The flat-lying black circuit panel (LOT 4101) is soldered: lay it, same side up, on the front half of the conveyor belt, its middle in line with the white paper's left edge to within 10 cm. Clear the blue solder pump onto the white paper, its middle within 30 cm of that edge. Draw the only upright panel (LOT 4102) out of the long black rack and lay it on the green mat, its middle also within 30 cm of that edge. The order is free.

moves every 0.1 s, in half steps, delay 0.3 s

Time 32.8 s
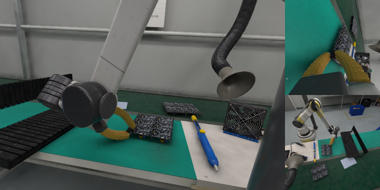C515 R492564368564560548548420536016e506447309

R474452479
R480434484500500500540
R489424491500498500540
R494424497500500500540
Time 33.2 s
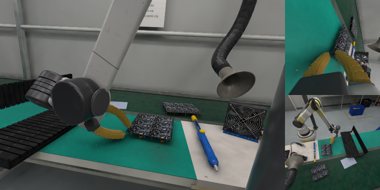C515 R487559364564560548548420536019e507444305

R498438498500500500522
R500460500
R502482500
hold
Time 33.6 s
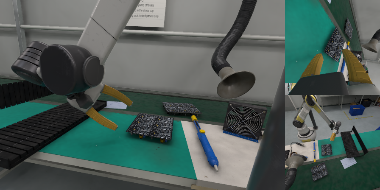C515 R486545363563561548549421537075e514435301

hold
hold
hold
hold
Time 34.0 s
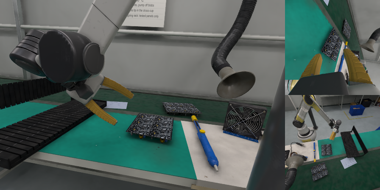C515 R486542363563561548548421537076e515434301

hold
hold
hold
hold
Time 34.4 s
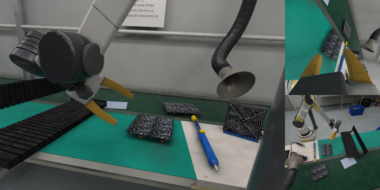C515 R486542363563561548548420537076e515434301

hold
hold
hold
hold
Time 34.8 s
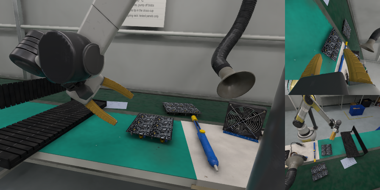C515 R486542363563561548548420537076e515434301

done
